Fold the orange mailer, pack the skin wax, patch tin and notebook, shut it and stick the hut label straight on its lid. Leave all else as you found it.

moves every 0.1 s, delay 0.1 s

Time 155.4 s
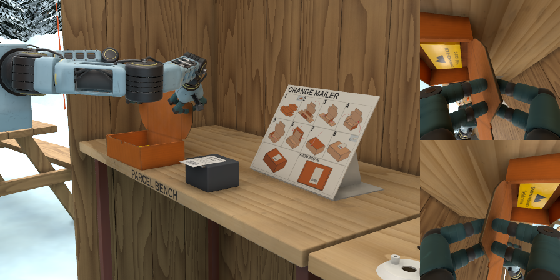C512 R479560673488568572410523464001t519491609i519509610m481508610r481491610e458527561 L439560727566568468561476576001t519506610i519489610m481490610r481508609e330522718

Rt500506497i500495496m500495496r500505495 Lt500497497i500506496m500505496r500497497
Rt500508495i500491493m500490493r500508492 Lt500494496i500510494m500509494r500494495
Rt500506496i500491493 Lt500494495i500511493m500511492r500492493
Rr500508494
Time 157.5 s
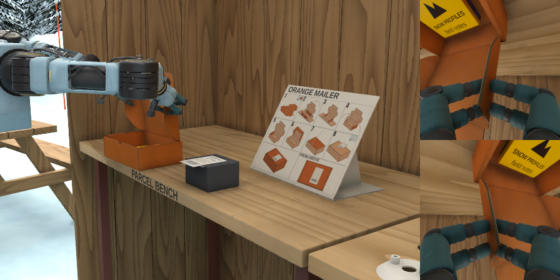C512 R467561670529560574412487546000t519494607i519508608m481508609r481494607e457525552 L432561716579561506482513597000t519506607i519491609m481492609r481506607e315508720

R482511497519525490500 L492512485503474478500
R477519489520517481500 L484520482512482474500t500495497i500509493m500509493r500494496
R474526483518512475500 L478527482519487475500
R474532481511512474500i500491493m500490490r500504499 L476532483522487480500
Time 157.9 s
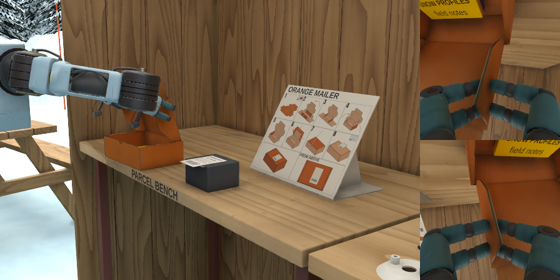C512 R461564667556540573425486565000t519494607i519508609m481508609r481494607e457532556 L428564711585541532459514590000t519506607i519491609m481491609r481505606e313521722

R479529484506512480500 L480530487518487487500
R488520491502510488500 L488521493
hold
Ri500492492m500492493r500504500
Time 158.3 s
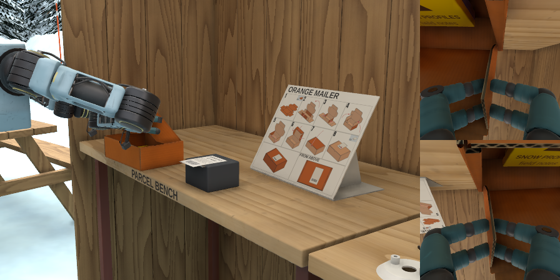C512 R455571662570520568431495572000t519493609i519508609m481507607r481494606e454544560 L422570707585521548450504587000t519506608i519492609m481492607r481505605e313536720

hold
L501505502500499501500
Lt500494496m500507497r500495499
R500502501499500501500t500506495i500491491m500492494r500503501
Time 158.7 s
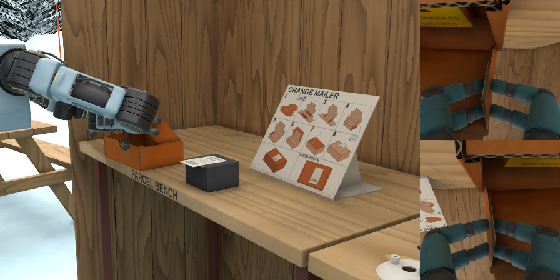C512 R455571662571519567432496573000t519493609i519508609m481507607r481493606e454545561 L422571707585520548450504587000t519506608i519492609m481492607r481505605e314537720

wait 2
L500504502t500495496i500507494m500506497r500496499
L499504501t500498499i500503498m500502499r500498500
L498503501t500501500i500499500m500499500r500501500
R500502500 L496502499t500503500i500497500m500497500r500503500
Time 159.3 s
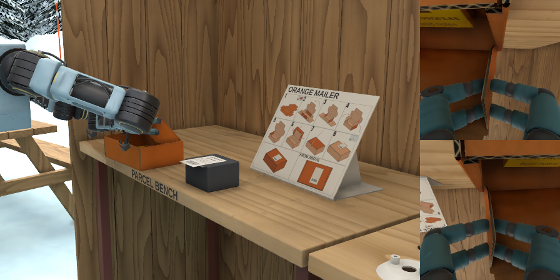C512 R455571662571519568432495573000t519493609i519508609m481507607r481493606e454545561 L421571707585520548450504586000t519506609i519491610m481491607r481506605e314537720

Ri500491490m500493495r500503502 L492499496498498504500t500505499i500495499m500495500r500505500
L488494490496498508500t500514499i500485499m500485501r500517503e500490502
L483489478497497512500t500521501i500484501m500484503r500520506e507487502
Re501498503 L479487465502497515500t500516502i500488501m500488503r500514505e518487501
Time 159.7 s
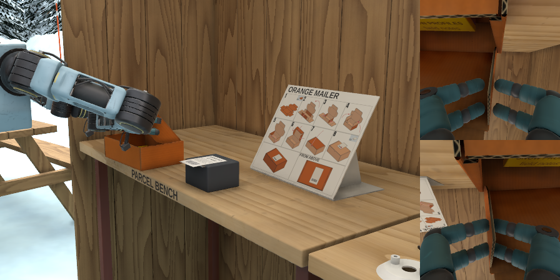C512 R455571662571519568432495573000t519494609i519507609m481507607r481493607e454545561 L419570705583526549449504586018t519516608i519482610m481482608r481515607e313536720

L481489448514498515500t500506502e542496494
L485492435527501514500e566502484
L492491429537505514500
Rt500506494i500491489m500493496r500504501 L498486432540510516500r500501500
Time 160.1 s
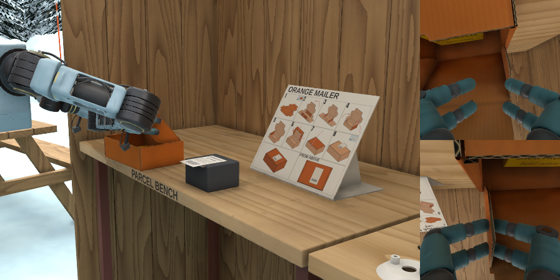C512 R455571662571519567432495573000t519494609i519507609m481507607r481493607e454544561 L413567688578530554449481584036t519526611i519474610m481474611r481525610e323534719

L508478448539518521500
L517471465535524526500
L523466479532528529500
L524464484530529530500
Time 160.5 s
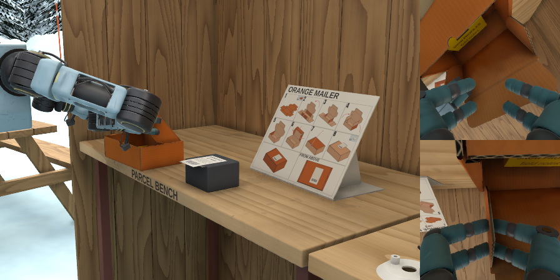C512 R455571662571519568432495573000t519493608i519507608m481507607r481493607e454545561 L417560671582527550476437574036t519526611i519474610m481474611r481526610e343529712

L524464485529529530500
L524465485528528530500
L521469486524525526500e496451490
L517474489519520521500
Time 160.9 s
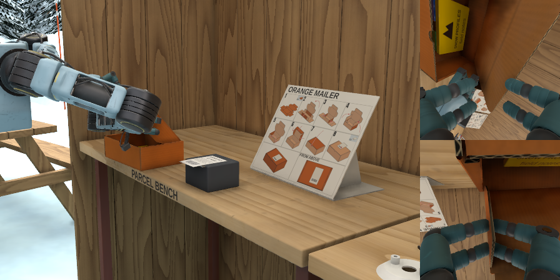C512 R455571662571519568432495573000t519494608i519507608m481507607r481493607e454544561 L425549666584543534523416549036t519526611i519474610m481474611r481526610e342510712

L510483493512513513500
hold
hold
hold
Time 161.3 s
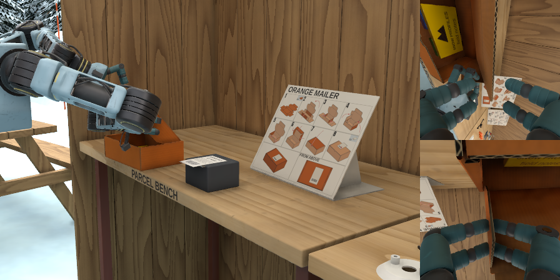C512 R455571662571519568432495573000t519494608i519507608m481507607r481493607e454544561 L429544663581551529542415533036t519526611i519474610m481474611r481526610e342500709

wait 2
Rt500507494i500490489m500493497
L499501501
hold
L499501501
hold
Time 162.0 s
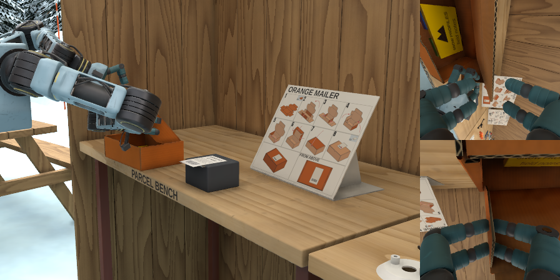C512 R455571662571519568432495573000t519494608i519507608m481507607r481493607e454544561 L429544664581551529542415533036t519526611i519474610m481474611r481526610e341500709

hold
L509506504t500497498i500504498m500503498r500496498
L519512508
L528517510t500497499i500504499m500503499r500496499
L528517511499500501500t500495500i500505500m500504500r500495500
